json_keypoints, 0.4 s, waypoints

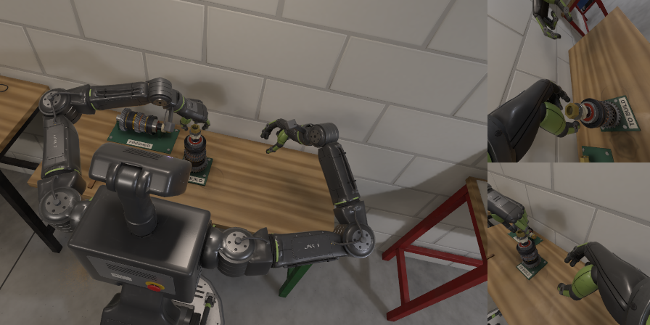R 449 -242 1061, -16 49 -86, 93 36 2, 46, tips 15 17 124, 24 77 125, 6 77 126, -10 41 66, -21 39 60. L 471 11 1025, 22 10 -97, -37 93 1, 30, tips 15 -16 125, 15 -77 125, 6 -43 74, -10 -41 65, -22 -39 59. Base. Camera -280 -214 1895, 60 3 -80, 20 -97 12
{"right": {"points": [468.6, -300.1, 1164.5, 418.3, -253.6, 1060.7, 479.6, -230.2, 1062.2], "thumb": [14.9, 16.6, 124.3], "index": [23.7, 77.1, 125.3], "middle": [5.8, 77.3, 125.7], "ring": [-9.9, 40.6, 66.0], "little": [-21.4, 39.2, 59.7]}, "left": {"points": [445.5, -0.1, 1141.9, 462.1, 34.4, 1025.5, 480.5, -11.6, 1025.1], "thumb": [14.5, -15.8, 124.8], "index": [14.7, -77.2, 125.4], "middle": [6.1, -43.4, 74.1], "ring": [-9.9, -40.9, 65.1], "little": [-21.6, -39.4, 58.8]}, "base": [0.0, 0.0, 0.000]}

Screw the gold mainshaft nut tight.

{"right": {"points": [468.8, -300.2, 1164.4, 418.5, -253.7, 1060.6, 480.0, -230.3, 1062.1], "thumb": [15.0, 17.2, 124.5], "index": [23.2, 77.5, 125.4], "middle": [5.8, 76.9, 125.6], "ring": [-9.9, 40.6, 65.4], "little": [-21.1, 39.2, 59.2]}, "left": {"points": [471.8, 10.1, 1145.5, 464.3, 35.5, 1025.9, 482.6, -10.4, 1025.2], "thumb": [14.6, -15.6, 124.3], "index": [14.7, -77.5, 125.2], "middle": [6.3, -43.4, 73.8], "ring": [-9.9, -39.9, 65.8], "little": [-21.3, -39.4, 58.8]}, "base": [0.1, 0.0, 0.000]}
